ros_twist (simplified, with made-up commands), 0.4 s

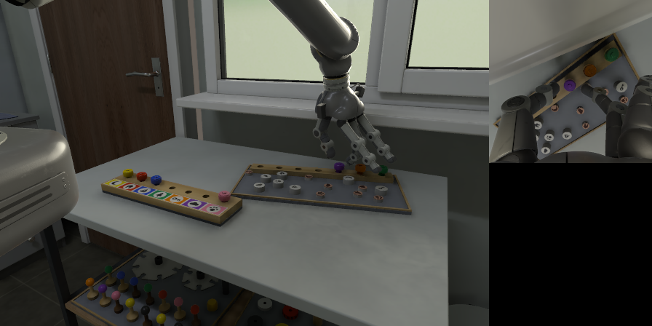R 720 -371 73, 15 -12 -98, -62 -78 0, 40, tips 0 -33 175, 30 122 160, 0 30 178, -30 124 157. Base. Camera -116 -360 351, 90 27 -35, 28 -96 -2

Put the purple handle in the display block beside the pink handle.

twist: {linear: {x: 0.001, y: 0.002, z: -0.003}, angular: {x: 0.00, y: 0.00, z: 0.00}}
gripper: {position: 0.040}
thumb: {thumb_x: 0.000, thumb_y: 0.000, thumb_z: 0.000}
index: {index_x: 0.000, index_y: 0.000, index_z: 0.000}
middle: {middle_x: 0.000, middle_y: 0.000, middle_z: 0.000}
ring: {ring_x: 0.000, ring_y: 0.000, ring_z: 0.000}
cmd_vel: {linear: {x: 0.000, y: 0.000}, angular: {z: 0.000}}
